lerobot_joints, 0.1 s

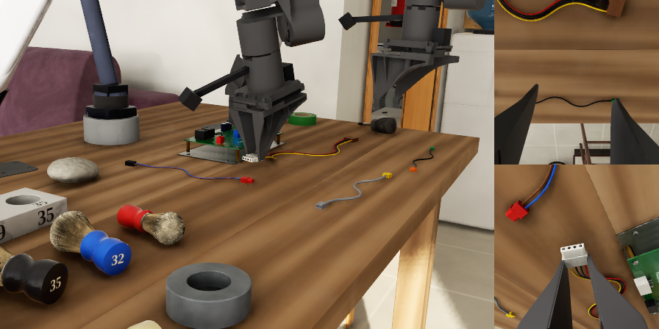R joints 52 30 86 51 82 -31, 319 29 30, 3 26 -97, -99 11 0, 21. L joints 1 26 76 80 90 0, 398 294 110, -2 -1 -100, 2 100 -1, 75. Camera 858 -631 239, -62 74 -26, 76 65 3
{"right_j1.pos": 51.6, "right_j2.pos": 30.4, "right_j3.pos": 85.7, "right_j4.pos": 50.8, "right_j5.pos": 82.2, "right_j6.pos": -31.1, "right_grip.pos": 28, "left_j1.pos": 0.8, "left_j2.pos": 25.7, "left_j3.pos": 75.6, "left_j4.pos": 79.7, "left_j5.pos": 89.6, "left_j6.pos": -0.2, "left_grip.pos": 100}

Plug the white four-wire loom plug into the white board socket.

{"right_j1.pos": 52.1, "right_j2.pos": 32.2, "right_j3.pos": 80.4, "right_j4.pos": 53.6, "right_j5.pos": 83.9, "right_j6.pos": -24.5, "right_grip.pos": 15, "left_j1.pos": 0.8, "left_j2.pos": 25.7, "left_j3.pos": 75.6, "left_j4.pos": 79.7, "left_j5.pos": 89.6, "left_j6.pos": -0.2, "left_grip.pos": 100}
